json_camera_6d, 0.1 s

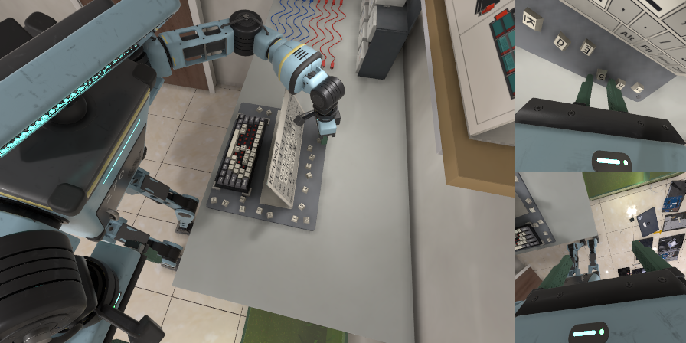R -181 192 394, 2 47 88, -24 86 -46, 110. L 226 -118 897, 16 46 87, -7 -88 47, 26. Base. Camera 770, -1 -47 -88
{"right": {"position": [-0.181, 0.192, 0.394], "rotation": [0.972, 0.200, -0.126, -0.236, 0.858, -0.456], "gripper": 0.110}, "left": {"position": [0.226, -0.118, 0.897], "rotation": [-0.984, 0.135, 0.112, -0.067, -0.878, 0.474], "gripper": 0.026}, "base": [0.000, 0.000, 0.000]}

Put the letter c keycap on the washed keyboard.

{"right": {"position": [-0.181, 0.192, 0.394], "rotation": [0.972, 0.200, -0.126, -0.236, 0.858, -0.456], "gripper": 0.110}, "left": {"position": [0.226, -0.116, 0.900], "rotation": [-0.984, 0.135, 0.114, -0.065, -0.878, 0.474], "gripper": 0.026}, "base": [0.000, 0.000, 0.000]}
